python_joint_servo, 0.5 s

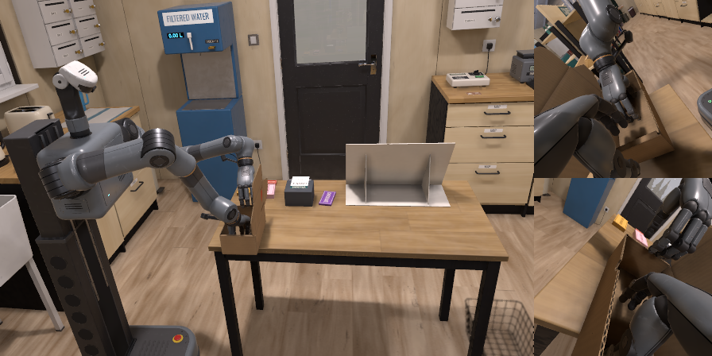R joints 108 16 -131 94 139 5 -20, 504 88 818, 1 0 -100, 28 96 0, 69, tips 16 3 123, 27 89 125, 6 87 124, -16 90 121. L joints 17 45 -10 107 80 -87 -51, 514 231 906, 0 -1 -100, -16 99 -1, 51, tips 16 -13 124, 27 -82 124, 6 -80 125, -15 -79 121. Torso joints 676. Base. Camera 809 -1218 1725, -12 89 -44, 99 9 -8
right.servo_j([1.887, 0.276, -2.292, 1.638, 2.422, 0.090, -0.356])
right.gripper.move(0.069)
right.move_thumb(0.016, 0.003, 0.123)
right.move_index(0.027, 0.089, 0.125)
right.move_middle(0.006, 0.087, 0.124)
right.move_ring(-0.016, 0.090, 0.121)
left.servo_j([0.291, 0.782, -0.181, 1.870, 1.404, -1.513, -0.883])
left.gripper.move(0.051)
left.move_thumb(0.016, -0.013, 0.124)
left.move_index(0.027, -0.082, 0.124)
left.move_middle(0.006, -0.080, 0.125)
left.move_ring(-0.015, -0.079, 0.121)
torso.move(0.676)
base.move(0.000, 0.000, 0.000)

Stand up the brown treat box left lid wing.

right.servo_j([1.858, 0.261, -2.296, 1.616, 2.415, 0.082, -0.358])
right.move_thumb(0.017, 0.004, 0.124)
right.move_index(0.028, 0.090, 0.125)
right.move_middle(0.006, 0.089, 0.125)
right.move_ring(-0.017, 0.090, 0.121)
left.servo_j([0.217, 0.797, -0.029, 1.945, 1.385, -1.438, -0.614])
left.gripper.move(0.054)
left.move_thumb(0.017, -0.011, 0.124)
left.move_index(0.027, -0.082, 0.125)
left.move_middle(0.006, -0.082, 0.125)
left.move_ring(-0.016, -0.083, 0.121)
torso.move(0.675)
